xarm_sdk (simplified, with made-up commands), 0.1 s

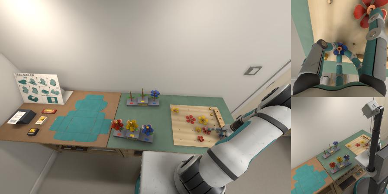R 373 -396 39, 0 0 -100, 70 -71 0, 28, tips 0 -21 146, 100 -32 139, 13 18 146, -14 18 146, -100 -32 138. Base. Camera 19 189 895, 64 4 -76, 7 -100 0
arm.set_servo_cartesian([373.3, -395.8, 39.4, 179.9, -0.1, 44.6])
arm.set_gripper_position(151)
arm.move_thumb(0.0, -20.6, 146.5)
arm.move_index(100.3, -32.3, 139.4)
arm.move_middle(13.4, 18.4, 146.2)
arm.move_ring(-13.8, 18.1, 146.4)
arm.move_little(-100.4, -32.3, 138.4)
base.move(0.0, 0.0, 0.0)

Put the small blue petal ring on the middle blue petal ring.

arm.set_servo_cartesian([378.5, -387.6, 64.3, 180.0, -0.1, 44.1])
arm.set_gripper_position(71)
arm.move_thumb(0.0, -16.3, 144.0)
arm.move_index(99.3, -32.3, 139.4)
arm.move_middle(11.3, 15.8, 144.9)
arm.move_ring(-12.0, 15.7, 144.9)
arm.move_little(-97.4, -32.3, 140.4)
